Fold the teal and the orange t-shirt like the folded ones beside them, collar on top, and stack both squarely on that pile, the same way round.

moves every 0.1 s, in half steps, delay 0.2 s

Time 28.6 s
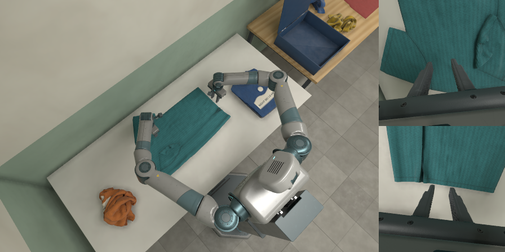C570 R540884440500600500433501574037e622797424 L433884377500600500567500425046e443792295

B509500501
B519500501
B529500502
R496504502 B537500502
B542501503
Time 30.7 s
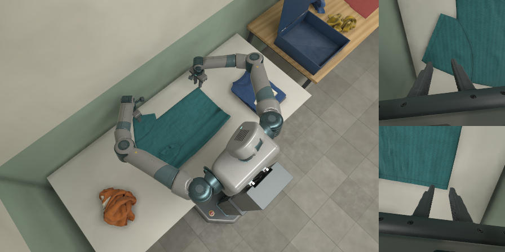C570 R510884470500600500432501573037e592797455 L404884404501600500568500427046e415792322

hold
hold
hold
hold
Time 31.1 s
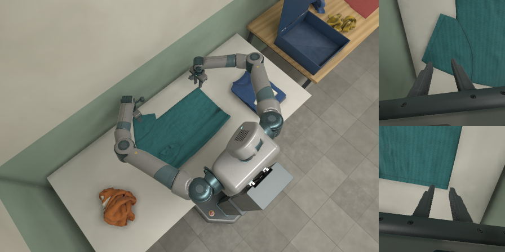C570 R510884469500600500432500573037e592797455 L404883404500600500568500427046e415792322

R503508496 L502508499
R504520498 L504520503
R506544499 L506546511
R507566501501502502500 L507566517500502500500
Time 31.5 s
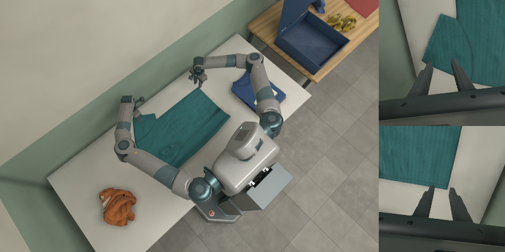C570 R510884469500600500432501573037e592797455 L404884404500600500568500427046e415792322

R510580501 L509582520
R512584500 L507584521501502502500
R512568500500502500500 L507570517
R508550498 L506550511501502502500
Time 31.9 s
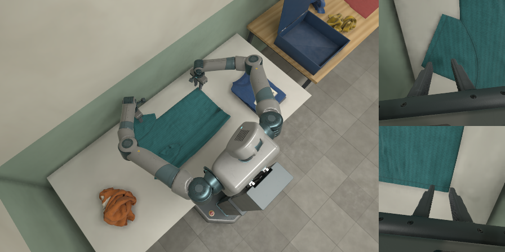C570 R511893470500600500432500574037e592802454 L405893407501600500568499426046e419798326

R505526497 L503526505
L503512501
R501502497
hold
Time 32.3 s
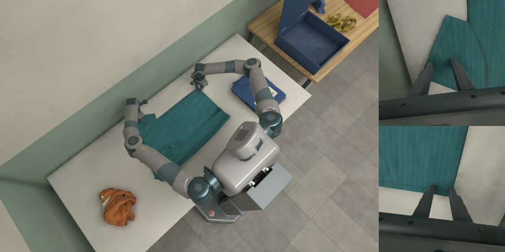C570 R513903470500600499433501574037e591807453 L406903409500600500567500426046e424805331

hold
hold
R501500497 L501502497
R501506497 L501508497
R501510497 L503512496
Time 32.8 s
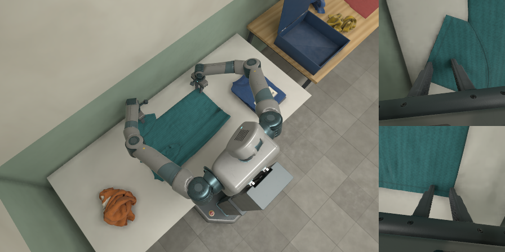C570 R513904470500600499433500574037e591807453 L406904410500600500567500426046e425805331

R501512497 L503510496
R501510497 L503508496
R501508497
hold
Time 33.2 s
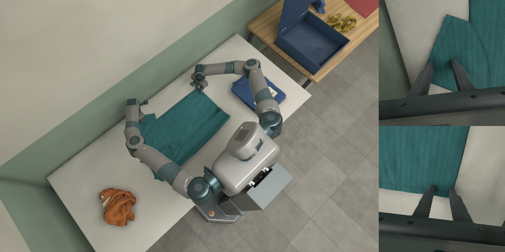C570 R513905470500600499433500574037e591808452 L406905410500600500567500426046e425806332

R499506498
hold
hold
R501504497501500502494 L503504496500500500491
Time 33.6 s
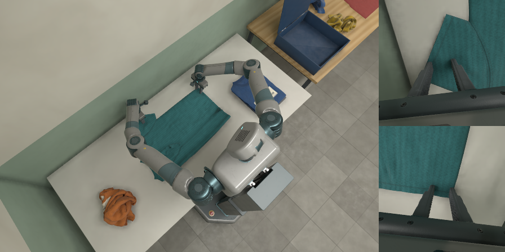C570 R513905470500600500433500574037e591808452 L406905409500600501567500426046e426807332

R503504496 L504504495
R504504495501502502497 L505504493500500500496
R505504493 L507504492
R505504493500500500496 L506504490500500500494
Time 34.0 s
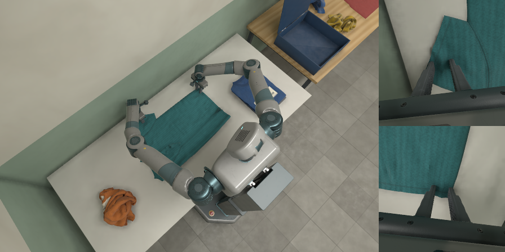C570 R513905470500600500433500574031e591808452 L406905409500600501567500426037e425807332

R507504492 L508504489
R505504493500500500496 L508504489498500501495
R507504492 L508504489
R507504492500500500497 L506504490500500500495
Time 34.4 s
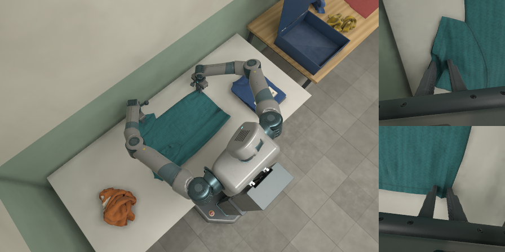C570 R513905469500600500433500574024e592808452 L407905409500600501567501426028e424806330

L508506489
R507504492500500500496 L508506489499500498495
L508504489
R507504492500500500494 L508504489499500498494
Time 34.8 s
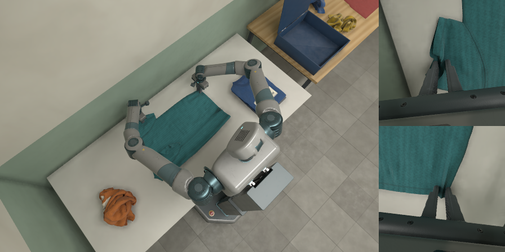C570 R514905469500600500433500574017e592808452 L407905408499600501567501426018e423806329

R509504491500500500494 L508506486500500500494
R510504490 L508506486
L508506489500500500495
hold
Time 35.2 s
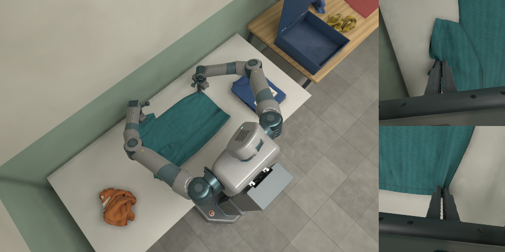C570 R514905468499600500433499574006e593808452 L408905407500600501567500426005e423806328

L503504494
hold
hold
R503502496 L503500494
R503500496 L503496494
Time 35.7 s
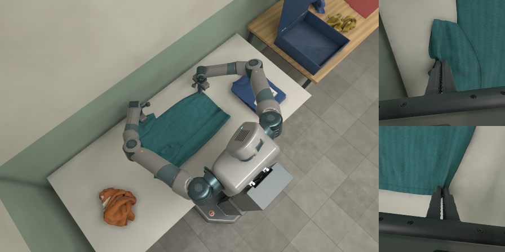C570 R515905467499600500433499574006e594808452 L409905406500600501567501426003e422806327

R504496495504500503500 L506484490
R505490493505500504500 L508470489501500502500
R507482492508500507500 L512454484503500505500
R508472489509500509500 L515442478
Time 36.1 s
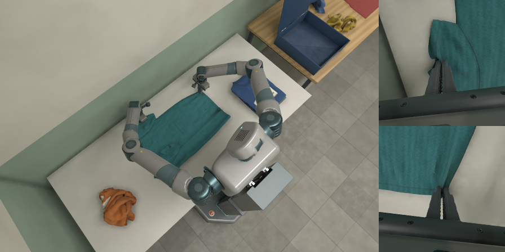C570 R515905467499600501433499574006e595808452 L409905406500600501567500426003e421806326

R509466488512500509500 L525432470506500506500
R512462484513500511500 L530426463506500506500
R514462481514500513500 L538422456507500505500e461448446
R517462477514500513500 L541424450507500505500e464446447
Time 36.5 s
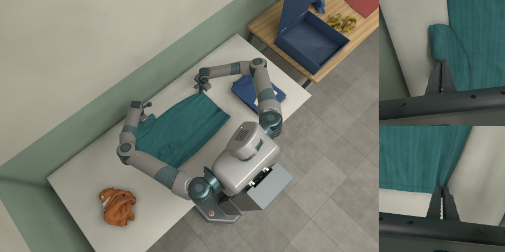C570 R516902466495600506433492574006e600806453 L412897403497600502567504426003e416800321

R520464475514500513500 L547426444508500507500e466452443
R523468471514500513500 L551432440508500507500e470460441
R524470469515500515500 L555442433507500505500e474466446
R526474468515500515500 L557448430507500505500
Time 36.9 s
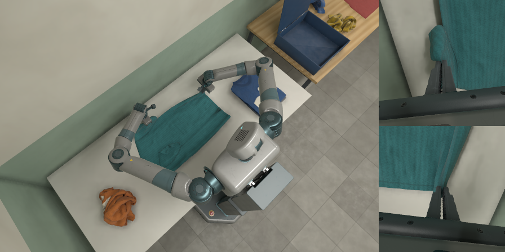C570 R519895463487598515434481573006e609804453 L419883395492599508566511426003e409791311

R527478467515500515500 L562458427507500505500
R529482466514500513500 L563464424508500507500
R531486465516500512500 L565476423508500507500
R530490463516500512500 L565484423507500508500
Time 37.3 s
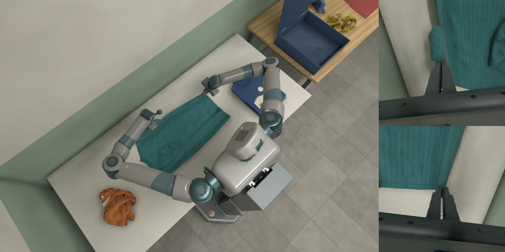C570 R524891458479595523436469571006e618803452 L428875384488598513566517427003e405786301

R530496463514500513500 L565494423506500506500
R530500463515500515500 L565502423507500505500
R529504466515500515500 L564512426508500507500
R527506467517500514500 L562520427508500507500e498526480
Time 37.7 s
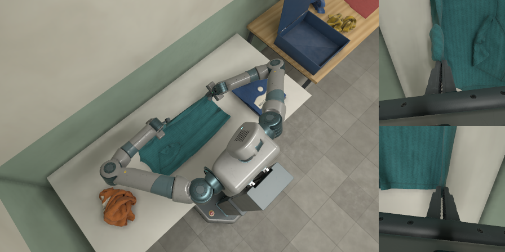C570 R528890453474592530439460568006e626804449 L438873373484597516565523427003e403786293

R526510468517500514500 L560528430508500507500
R526514468514500513500 L555538433508500507500
R523520471514500513500 L553548439508500507500
R521522472515500515500 L549554443508500507500
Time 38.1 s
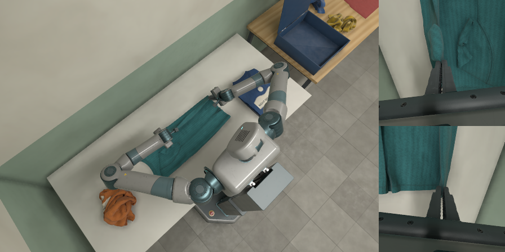C570 R533892447466586539443448564006e632807446 L449876360480596522564529429003e403790289

R518526474515500515500 L544560448508500507500
R518528479515500515500 L538564454508500507500
R514528483514500513500e511528483 L532564462507500508500
R511526487513500511500 L526560469506500506500
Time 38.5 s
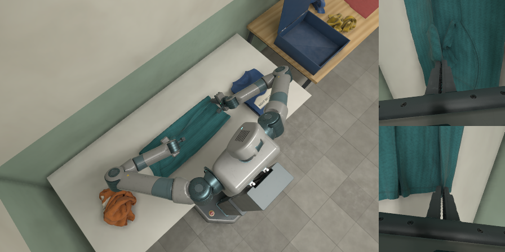C570 R536896443459579545447439559006e637812443 L456885352476594526563535430003e405800288

R506522490512500509500 L520552478506500506500
R505518493508500507500 L514544483505500504500
R503514494507500505500 L509532488
L505520493504500503500e504514500
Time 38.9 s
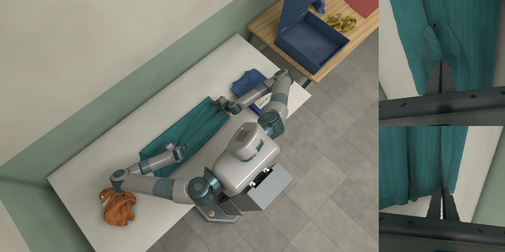C570 R538900441455573551451432555006e639816440 L461895347473592529561540432003e408811287

R501504497 L502512495
L501504497
hold
R501498497
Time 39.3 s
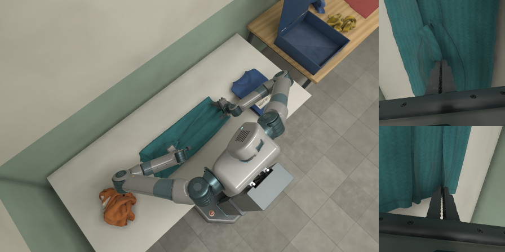C570 R538902441453571552452430553006e639819439 L461899346472591530561541432003e409815286

hold
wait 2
R503494496500500500511 L501498497500500500521
R503490496500500500521 L501498497500500500531
R504486495
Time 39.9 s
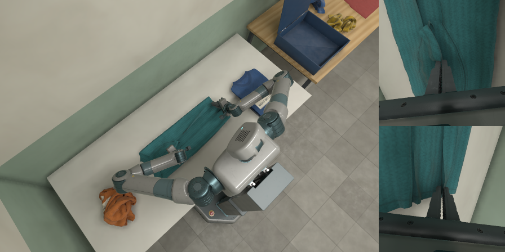C570 R538902441453571552452430553006e639819439 L461899346472591530561542432003e409815287

R505488493
R503488494
hold
hold
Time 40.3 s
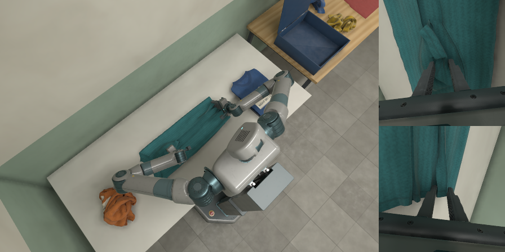C570 R539900440453571552452430553027e640818439 L461899346472591530561541432034e409815287

R501496497 L499500498500500500503
hold
hold
hold
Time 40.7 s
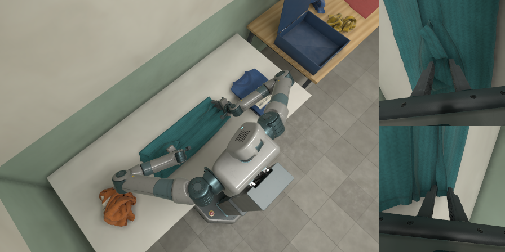C570 R539899440453571552452430553027e640818439 L461899346472591530561541432037e409815286

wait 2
R501496497 L501496497
R503496496 L503494496
R504492495 L504490495
R505490493 L506488494500500500503
R508486489 L505482493
R509482488500500500503 L507478492
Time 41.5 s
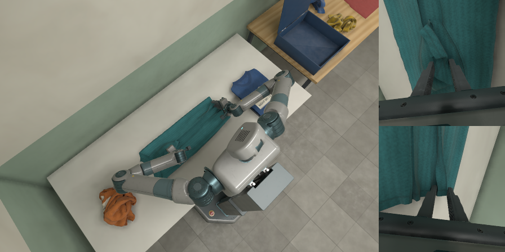C570 R539899440453571552452430553027e641817439 L461898346472591530561541432037e409815286

R511478487 L505474493
R513476486 L505470493500500500505
R514474483 L504466495
R513472482498502501503 L504464498501498497500
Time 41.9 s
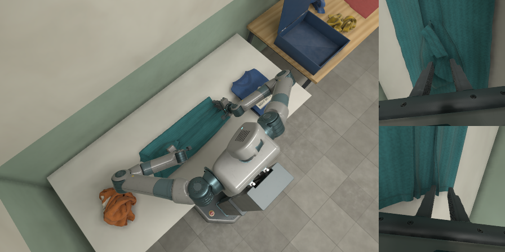C570 R541897438453571552452430553030e642816438 L462895345472591530561541432040e408814287

R512470480488512500500 L503462505499488494500
R510470481478522498503 L503460514498476488500
R506470478471528498500 L507458533498468483500
R503470476466532496503 L508456548497464481500
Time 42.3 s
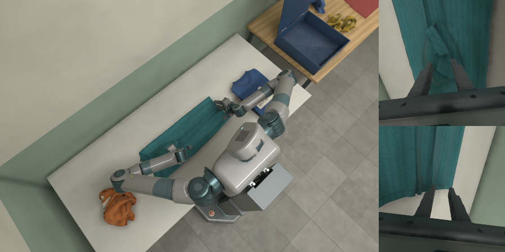C570 R542893436454572552453430554033e644815438 L463890345472591530562541433045e408811287

R498472471466532496500e462488523 L511456565497462481500e505472559
R494470469466534496500 L514456575497462481500
R492472468466534496500 L517458584497464481500
R491474466465534494505 L520462590497464481500
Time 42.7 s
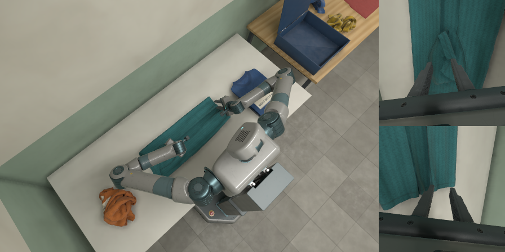C570 R543888433462580546462441571039e640813441 L464884350476594524576534444045e408808293

R490476465465532494500 L519466592498464480500
R488480466466532496500 L521474591498462480500
R490486465469534497500 L521480587498462483500
R488488466471536498500 L523488583498462485500
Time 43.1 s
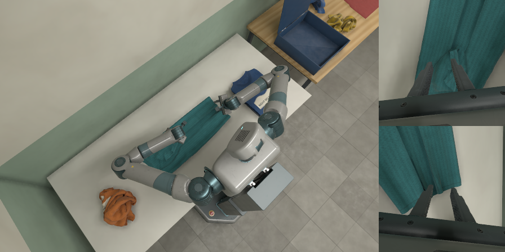C570 R542884427473590534477460589044e634812444 L466877366482597517590523463045e410805305

R488492466477538496500 L525494578499462489500
R488494466482538496500 L526496577500460491500
R487496464486538496500 L526498577498460492500e540506569
R487496464486540496500 L529500578498460492500
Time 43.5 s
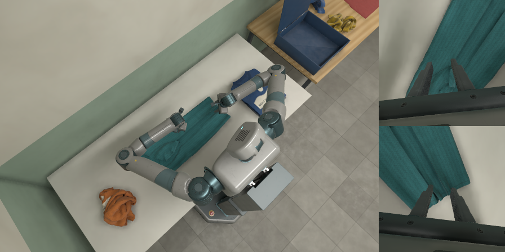C570 R540882423480595524493474596044e628813446 L469875379488598512597515481045e415806315

R484496463486540496500 L529500578499460494500
R484496463486540496500 L532500578499460494500
R481494462487540498500 L533502580499460494500
R480496461487540498500 L535504579499460494500
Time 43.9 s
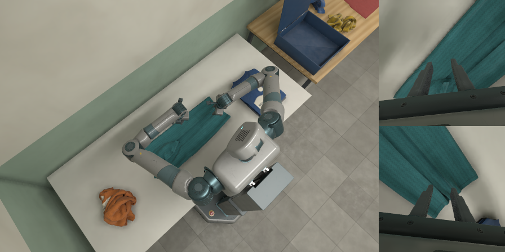C570 R538882417488597519517483597044e619818446 L474875393490599508599509506045e422807327

R480496459486540496500 L536506581499460494500
R480496459486540496500e445522496 L537506583499460494500
R477496458486540496500 L539508583499460494500
R477496458488538495500 L539510583501460493500
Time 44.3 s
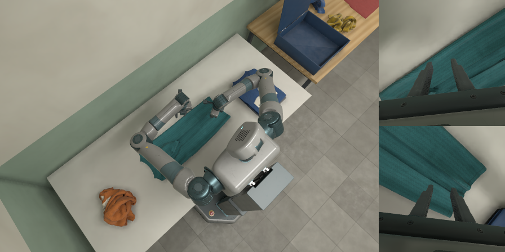C570 R535881412492599515536489593044e611823446 L479876405492600504597506525045e431809338

R477496458489536497500e451512498 L540510581501462493500
R478498460489534497500e456498504 L539512574501466493500
R481498465490532499500e465496503 L534512566500470496500
R481498469490528499500e470500500 L531512556500474496500
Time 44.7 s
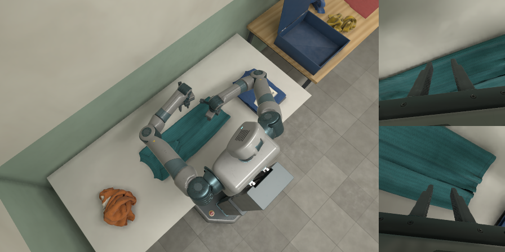C570 R532881405497600508555495583044e603826445 L485877419495600501589503546045e443811348

R485498474492522498500e475500500 L525510546501478497500
R486496478495518498500e479496503 L520508537501482497500
R490498482495512498500e483488507 L515506526502486499500
R493498488497508499500e489484509 L510502518
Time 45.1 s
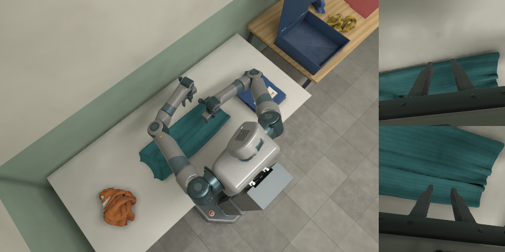C570 R528881400500600502570499571044e597826445 L491880431499600500578501562045e453812355

L505500509
hold
hold
hold
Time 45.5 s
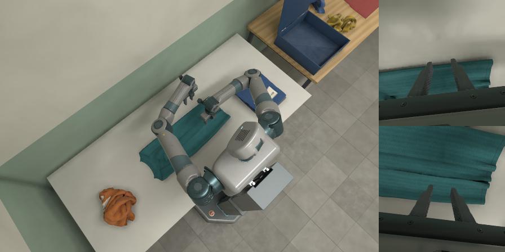C570 R527881398500600500574500567044e595824446 L493881435499600500575501567045e457812358

hold
hold
hold
L500496496
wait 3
B500499500
B497492500
B492480500
